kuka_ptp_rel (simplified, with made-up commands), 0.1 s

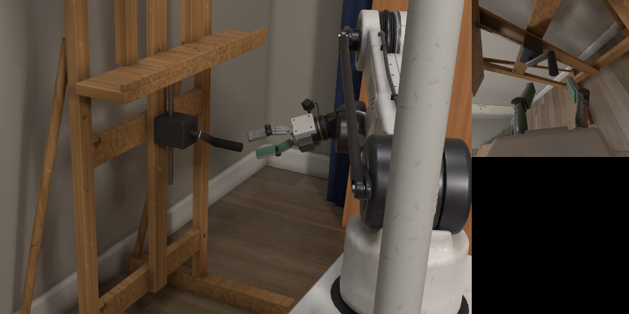R joints 65 78 134 71 90 -36, 598 -659 610, 86 40 -32, 1 -64 -77, 67. Torso joints 106. Camera -208 948 1284, 44 -82 -37, -87 -48 3

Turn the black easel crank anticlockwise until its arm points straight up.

PTP_REL {A1 -0.34, A2 -0.06, A3 -0.03, A4 -0.41, A5 -0.58, A6 -0.44}
GRIP(62.4)
